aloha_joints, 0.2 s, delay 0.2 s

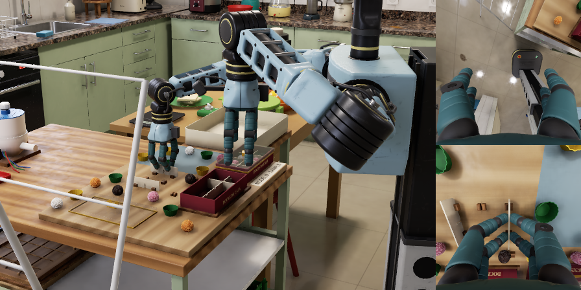R joints 82 42 -94 72 -93 79 -39, 566 -270 52, 0 -1 -100, -34 -94 0, 0, tips 19 -5 131, 19 8 131, -19 8 131, -19 -6 131. L joints 149 79 -113 132 -58 108 -34, 302 279 313, 0 0 -100, 0 -100 0, 112, tips 19 66 131, 19 -66 131, -19 -66 131, -19 66 131. Torso joints 734. Base. Camera 223 1393 708, 10 -94 -33, -99 -11 0
[2.606, 1.378, -1.979, 2.299, -1.010, 1.893, -0.596, 1.00, 0.019, 0.066, 0.131, 0.019, -0.066, 0.131, -0.019, -0.066, 0.131, -0.019, 0.066, 0.131, 1.440, 0.727, -1.646, 1.254, -1.621, 1.385, -0.686, 0.00, 0.019, -0.005, 0.131, 0.019, 0.008, 0.131, -0.019, 0.008, 0.131, -0.019, -0.006, 0.131, 0.734, 0.000, 0.000, 0.000]

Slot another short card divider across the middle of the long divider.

[2.607, 1.379, -1.979, 2.300, -1.010, 1.893, -0.596, 1.00, 0.019, 0.066, 0.131, 0.019, -0.066, 0.131, -0.019, -0.066, 0.131, -0.019, 0.066, 0.131, 1.522, 0.840, -1.627, 1.658, -1.647, 1.472, -0.397, 0.00, 0.019, 0.000, 0.128, 0.019, 0.002, 0.128, -0.019, 0.001, 0.128, -0.019, 0.000, 0.128, 0.734, 0.000, 0.000, 0.000]
